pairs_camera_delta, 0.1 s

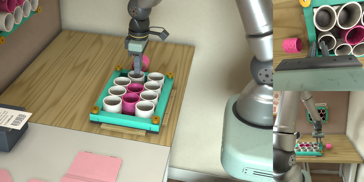R 5 -79 1349, -2 83 56, -23 54 -81, 16. Camera 747, 3 -83 -55

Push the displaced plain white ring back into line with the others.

position x=+0 y=+9 z=+5
